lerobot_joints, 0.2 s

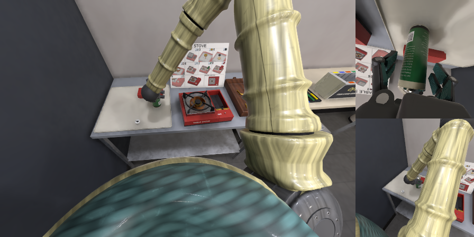R joints 130 10 32 122 -131 -53 -37, 747 -58 121, 72 -12 -68, 24 97 9, 89. Torso joints 614. Head -17 53. Camera 121 -24 654, 58 -18 -80, -30 -95 0
{"j1.pos": 130.2, "j2.pos": 10.1, "j3.pos": 32.3, "j4.pos": 121.7, "j5.pos": -130.6, "j6.pos": -53.5, "j7.pos": -36.5, "grip.pos": 79, "t1.pos": 613.8, "pan.pos": -17.4, "tilt.pos": 52.7}

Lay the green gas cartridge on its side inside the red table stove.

{"j1.pos": 125.6, "j2.pos": 4.9, "j3.pos": 30.1, "j4.pos": 124.8, "j5.pos": -145.5, "j6.pos": -72.4, "j7.pos": -24.9, "grip.pos": 79, "t1.pos": 613.6, "pan.pos": -17.3, "tilt.pos": 52.7}
